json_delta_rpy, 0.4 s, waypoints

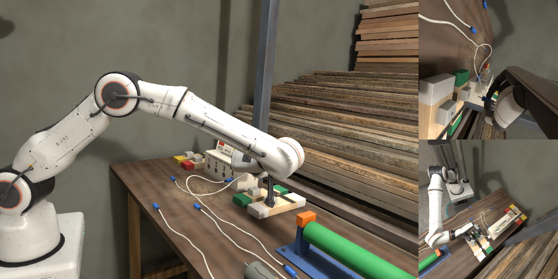R 744 20 111, 66 60 -45, -66 75 4, 0, tips 24 52 154, 27 79 157, 10 64 89, -15 61 80, -31 60 72. Base. Camera 266 -809 443, 33 91 -24, 94 -33 5

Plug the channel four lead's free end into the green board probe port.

{"arm": {"position": {"x": 6.3, "y": -1.0, "z": -4.7}, "rotation": {"roll": 2.1, "pitch": -1.6, "yaw": -1.6}, "thumb": {"thumb_x": 1.5, "thumb_y": 5.5, "thumb_z": -2.5}, "index": {"index_x": 0.5, "index_y": -6.0, "index_z": -3.5}, "middle": {"middle_x": 0.0, "middle_y": -0.3, "middle_z": 0.3}, "ring": {"ring_x": -0.3, "ring_y": 0.4, "ring_z": -0.3}, "little": {"little_x": 1.0, "little_y": -0.7, "little_z": 0.1}}}
